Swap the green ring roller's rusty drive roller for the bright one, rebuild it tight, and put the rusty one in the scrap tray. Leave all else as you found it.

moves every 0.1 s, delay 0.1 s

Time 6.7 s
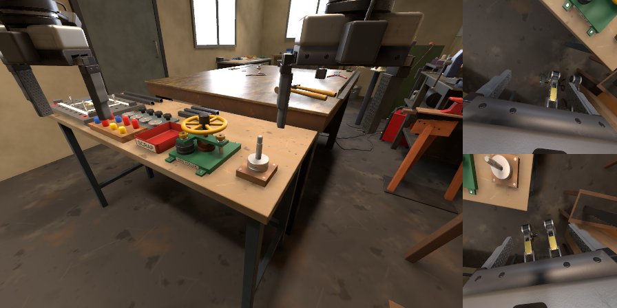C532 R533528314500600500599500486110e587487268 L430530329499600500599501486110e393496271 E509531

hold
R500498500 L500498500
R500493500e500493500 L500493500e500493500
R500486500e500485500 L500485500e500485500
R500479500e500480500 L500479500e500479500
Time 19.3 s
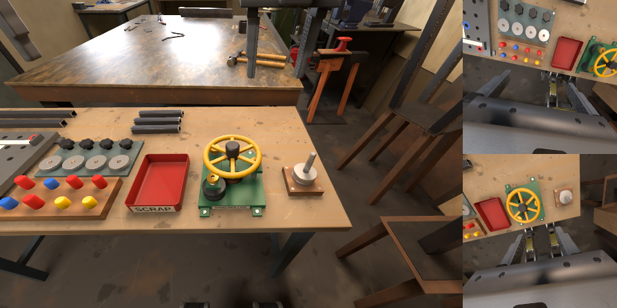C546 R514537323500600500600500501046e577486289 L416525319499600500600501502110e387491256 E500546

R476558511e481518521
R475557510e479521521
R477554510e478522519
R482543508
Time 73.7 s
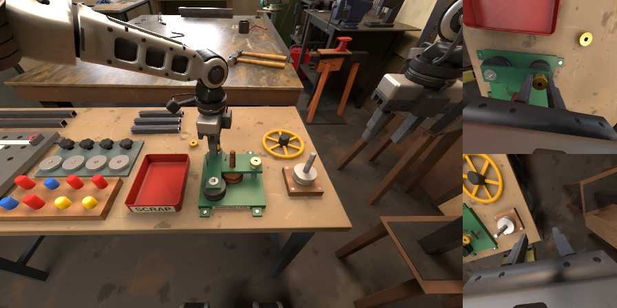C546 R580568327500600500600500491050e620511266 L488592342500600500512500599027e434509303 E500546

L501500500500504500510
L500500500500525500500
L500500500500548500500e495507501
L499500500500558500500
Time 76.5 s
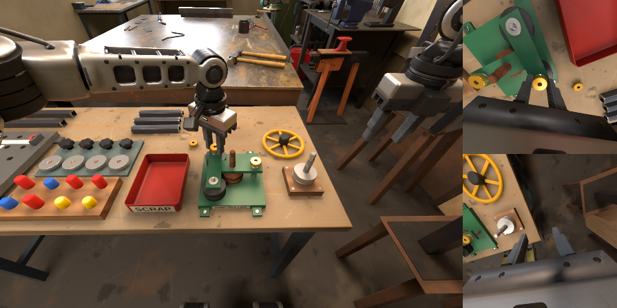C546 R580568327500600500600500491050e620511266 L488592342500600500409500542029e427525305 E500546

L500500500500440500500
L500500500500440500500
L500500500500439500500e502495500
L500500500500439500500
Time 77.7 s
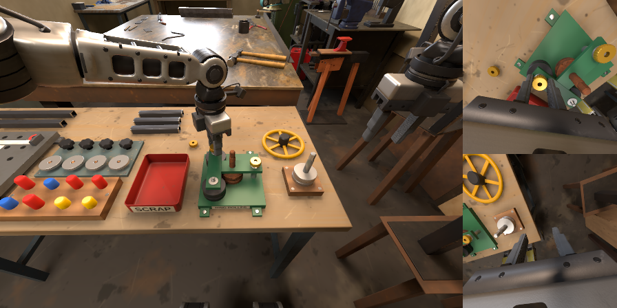C546 R580568327500600500600500491050e620511266 L489592342500600500564500423029e429519304 E500546

L500500499499440500500
L500500499500440500500
L500500499500440500500e503493499
L500500499499440500500
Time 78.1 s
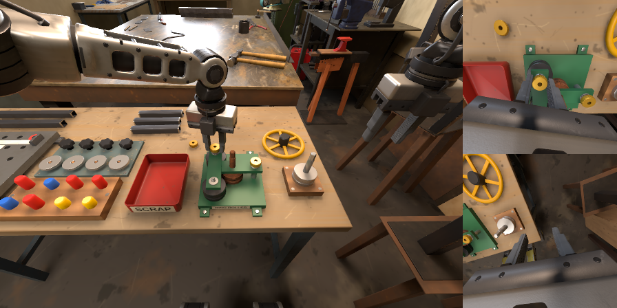C546 R580568327500600500600500491050e620511266 L488592342500600500600500501029e430516304 E500546

L500500499499440500500e504490498
L500500499500439500500
L500500499500439500500
L501500499500440500500e504490497
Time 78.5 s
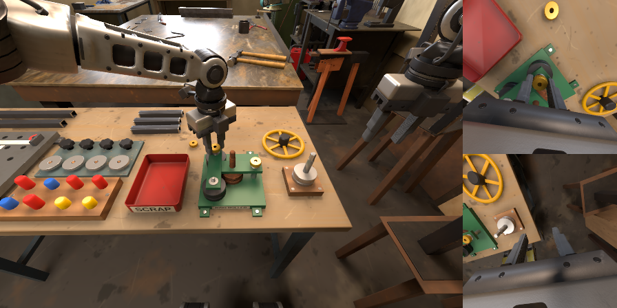C546 R580568327500600500600500491050e620511266 L488592342500600500561500579029e432512303 E500546

L501500499500448500510
L501500499500489500509
L501500500500534499500e497504501
L499499501500556499500
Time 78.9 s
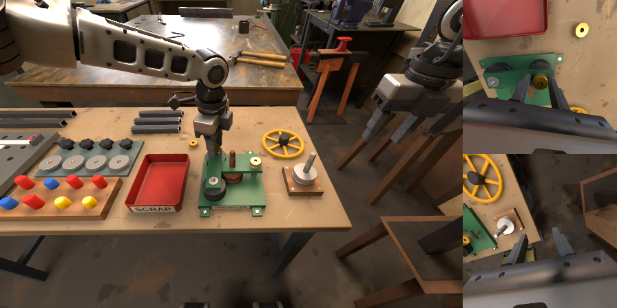C546 R580568327500600500600500491050e620511266 L489592342500600500546500589038e433511303 E500546

L499499501500560500500
L500501500500561500500e495509501
L500500500500561500500
L500500500500560500500
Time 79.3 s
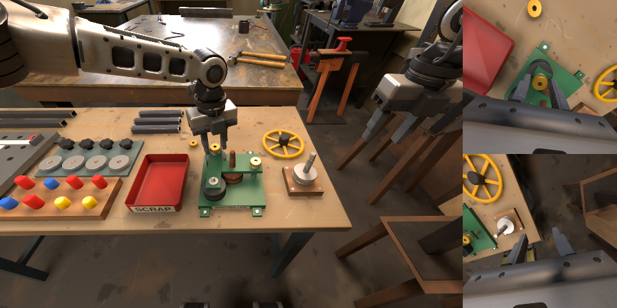C546 R580568327500600500600500491050e620511266 L488591342500600500598500519038e431515304 E500546

L500500500500560500500e498506501
L500500500500560500500
L500500500501560500500
L500500500501560500500e498506501
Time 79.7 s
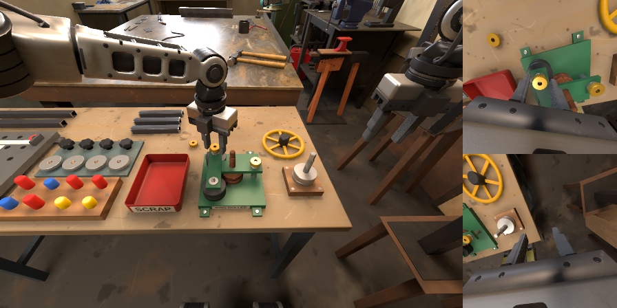C546 R580568327500600500600500491050e620511266 L488591342500600500577500436038e429518304 E500546

L500500500500561500500
L500500500500561500500e500504501
L499501500500560500500
L500500500500560500500
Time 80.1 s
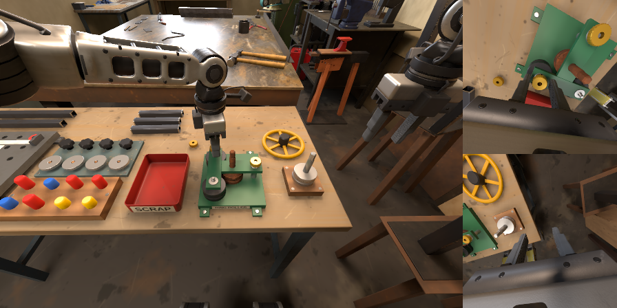C546 R580568327500600500600500491050e620511266 L488591342500600500498500400038e428520304 E500546

L500500500500560500500e500504501
L500500500500560500500
L500500500500560500500
L500501500500561500500e499504500
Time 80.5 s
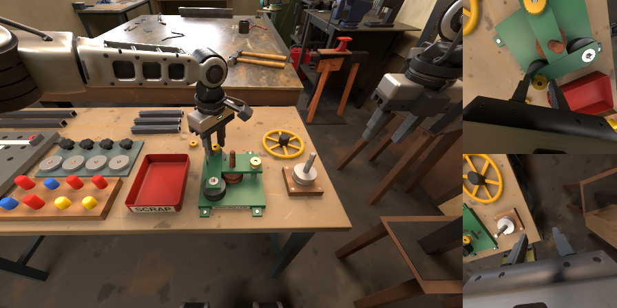C546 R580568327500600500600500491050e620511266 L488592342500600500421499439038e428523305 E500546

L500500501500561500500
L501499500500560500500
L500500500500560499500e498503500
L500500500500560499500
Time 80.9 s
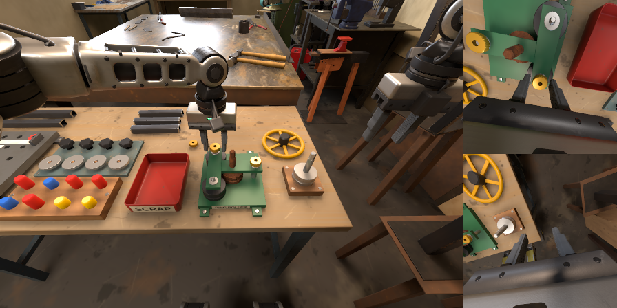C546 R580568327500600500600500491050e620511266 L489591342500600500403500525038e428525305 E500546

L500500500500556500500
L500500500500536500500
L500500500
hold
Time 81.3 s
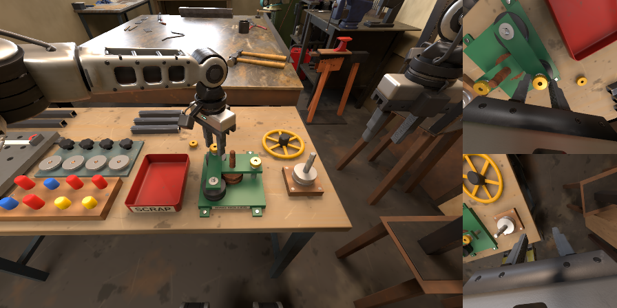C546 R580568327500600500600500491050e620511266 L489591342500600500430500571038e427526305 E500546

hold
L500500500500476500478e501496500
L500500500500451500500
L500500500500442500500e502493500
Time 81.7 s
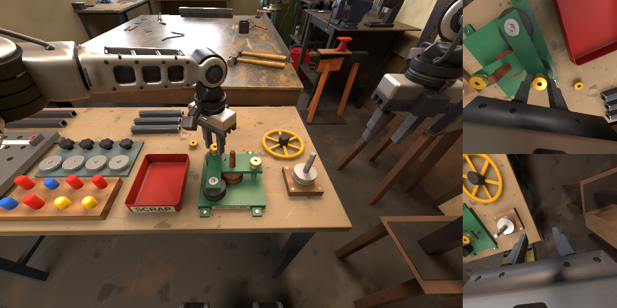C546 R580568327500600500600500491050e620511266 L488591342500600500409500542027e427525305 E500546

L500500500500441500500
L500500500500441501500
L500500500500441500500
L500500500500441500500e502495500
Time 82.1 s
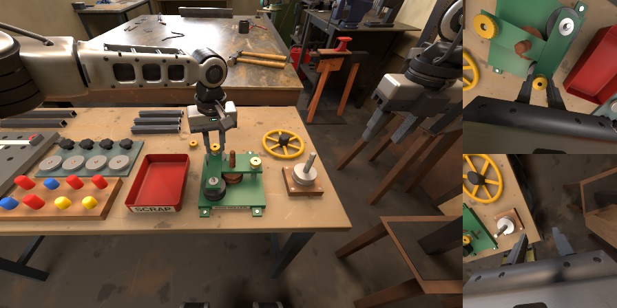C546 R580568327500600500600500491050e620511266 L489591342500600500409500458027e427524305 E500546

L500500500500441501500
L500500500500441500500e502495500
L500500500500441500500
L500500500499441500500e503494500
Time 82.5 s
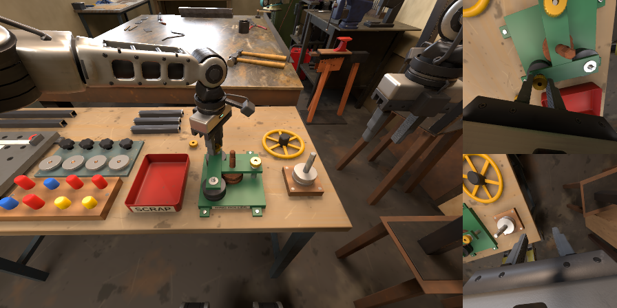C546 R580568327500600500600500491050e620511266 L489591342500600500474500403027e428522304 E500546

L500500500499441500500
L500500500500441500500e502493499
L500500500499441500500
L500500499499441500500e503492499
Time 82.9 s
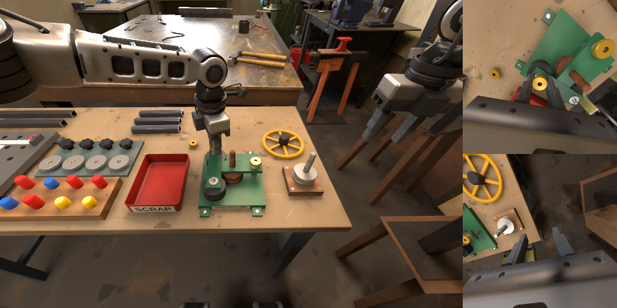C546 R580568327500600500600500491050e620511266 L489591342500600500558500418027e429519304 E500546

L500500499500441500500
L500500499499441500500
L500500499499441500500e503494499
L500500499500441500500
